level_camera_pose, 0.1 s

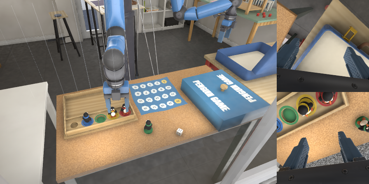R -85 529 533, 0 100 -6, 100 0 6, 62. L 564 485 1145, 0 100 0, 70 0 71, 94. Base. Camera 655, 0 64 77, 100 0 0
R479632383500600494600500506062 L641621536500600500570500571094 B500500500

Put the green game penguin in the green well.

R491634382501600494599500516062
